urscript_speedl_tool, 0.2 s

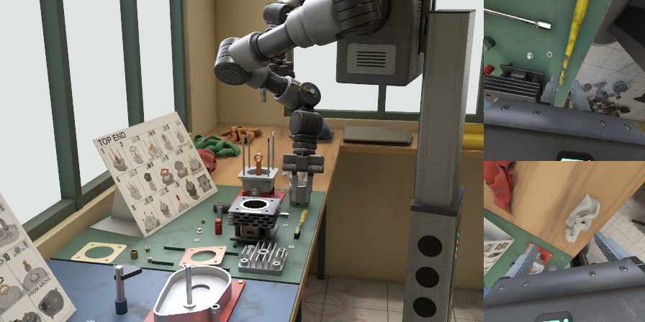R 122 346 2001, 0 100 0, 83 0 56, 110. L 158 541 1479, -8 94 -33, 97 0 -23, 27. Base. Camera 1435, 0 28 96, 100 1 0

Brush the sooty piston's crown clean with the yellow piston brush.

speedl(in_tool([0.000, 0.000, 0.000, 0.00, 0.00, 0.00]), a=5) # right
rq_move(0) # right
speedl(in_tool([0.001, -0.003, 0.016, 0.00, 0.00, 0.00]), a=5) # left
rq_move(193) # left
set_base([0.000, 0.000, 0.00])
